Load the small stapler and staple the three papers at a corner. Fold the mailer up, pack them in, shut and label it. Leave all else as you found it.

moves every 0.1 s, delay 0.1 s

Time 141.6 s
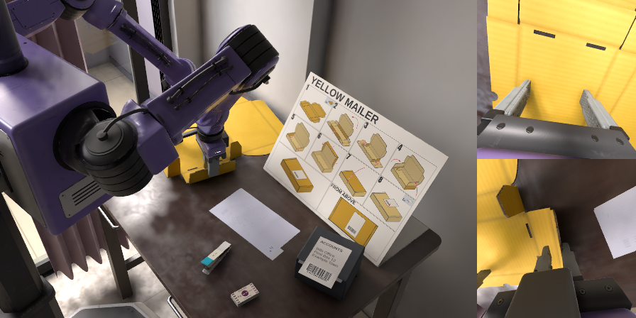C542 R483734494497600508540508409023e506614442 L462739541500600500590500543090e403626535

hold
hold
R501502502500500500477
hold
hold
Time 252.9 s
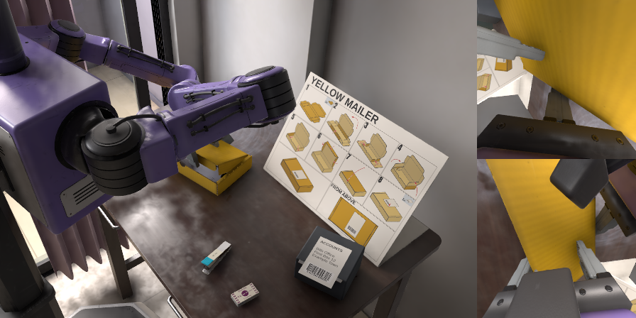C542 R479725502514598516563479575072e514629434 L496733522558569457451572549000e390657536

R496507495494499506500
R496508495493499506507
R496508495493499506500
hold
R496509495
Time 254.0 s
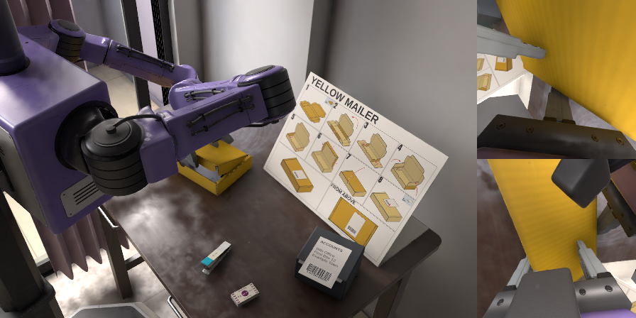C542 R479725501513598516563480575073e514628435 L495732523557569457451572549000e389656537

R499503500499500501500 L473454526500500504500
L463451517500500508500
L454456497500500512500
L450463480499500515500e466454516
R500502499 L449473464499500517500
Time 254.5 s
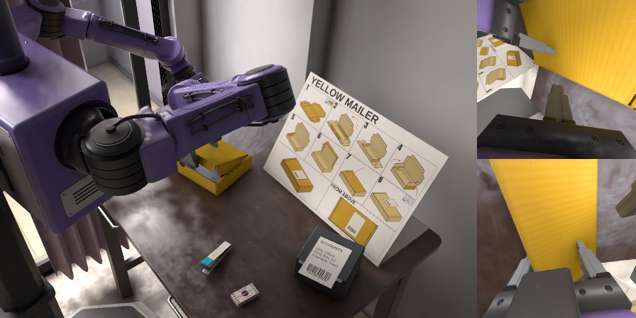C542 R478725501513598516563479575072e514628435 L482715529552574458444567549000e379644544

L451483456499500517500
L458496454499500515500
L466508458499501513500e496484501
L478518471
L488522483500501505500
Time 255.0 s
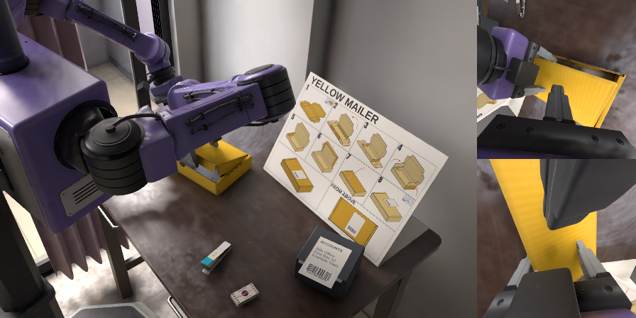C542 R478725501513598516563479575072e514628435 L464711511535583457431554549000e371629547

L495517493
L498509498500500501500
L500503500
hold
hold
hold
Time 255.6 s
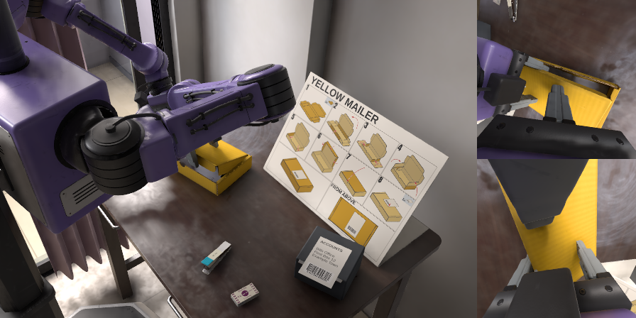C542 R478725501513598516563479575072e514628435 L462716509533584457430552549000e372630547

hold
L501501500
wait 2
L501504500
L501507499
L500509499
L500510499
L500511499
L499511499
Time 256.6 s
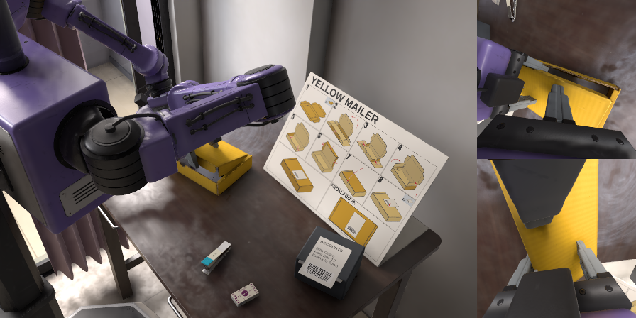C542 R479725501514598516563479575073e514628435 L462717509533584457430553549000e372631547

hold
hold
L499506500
hold
hold
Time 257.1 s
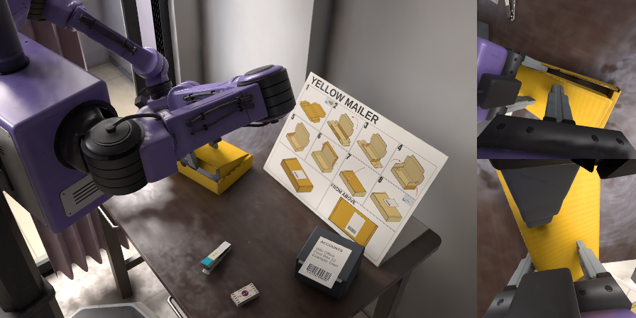C542 R478726501513598516563479575072e514629435 L462718509533584457430553548000e372631547

hold
hold
hold
R500499501 L499507499
R500500500 L498511499
R499500499 L498513498
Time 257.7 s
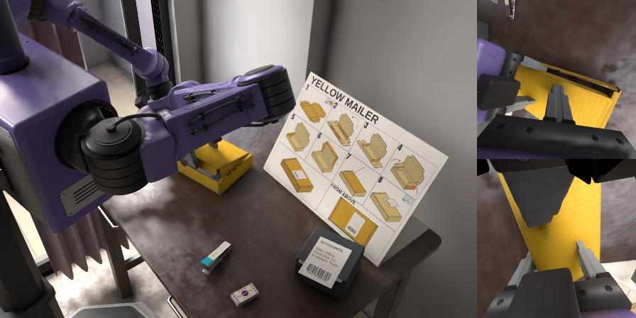C542 R478726501513598515562480575072e514629435 L462719509533584457430553548000e372632547

R498499498e502504498 L497514498
R496499496e502502497 L498513498
R495500494499500501500 L498512498
R494500492497500502500 L499511499
R493500491496500503500 L499511499
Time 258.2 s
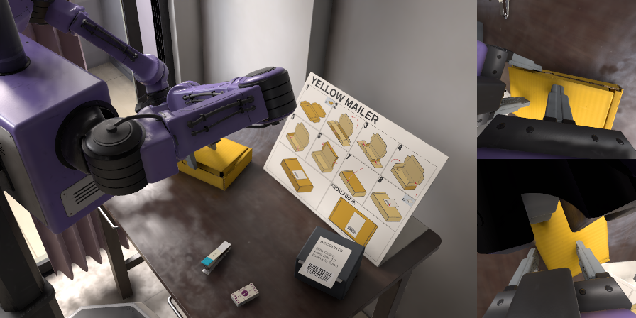C542 R477726500512598515563481575070e514629434 L462724508533584457430552549000e373634546

R492499491494500505500 L499511500
R493498492494500505500 L499511500
R496498495494500505500 L500510500
R498498497495500504500 L500509500
R499499499496500503500
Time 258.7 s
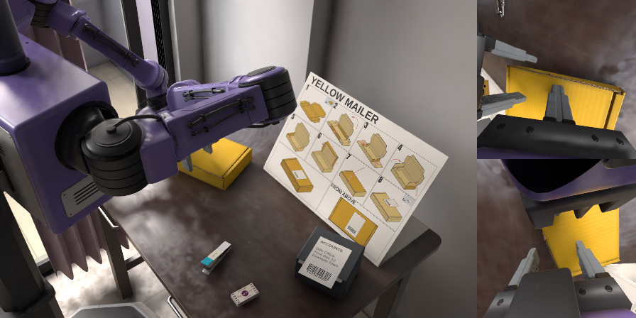C542 R474725496506600507564490577070e514629434 L462727508533584457430553549000e374636546

hold
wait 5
R501501500
hold
hold
R504475498e506487491 L499480501e494490502
